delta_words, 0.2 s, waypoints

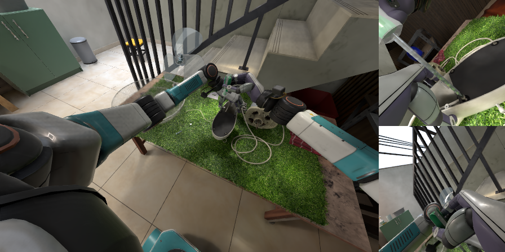R 142 269 438, -94 20 29, 23 -28 93, 12, tips 16 32 121, 21 60 122, 4 58 121, -13 59 119, -27 59 108. L 211 450 486, 24 97 8, -89 18 42, 71, tips 15 -6 122, 20 -96 121, 3 -88 123, -12 -87 120, -28 -88 105. Camera 543, 0 77 64, 100 0 0

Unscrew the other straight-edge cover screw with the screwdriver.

R right 2 up 9 near 4 tipaway 0 close 11t496519492i499489497m500498500r501496498l500501500 L down 1 tipright 1 close 15t503486499i500505501m501507499r500501500l500500500
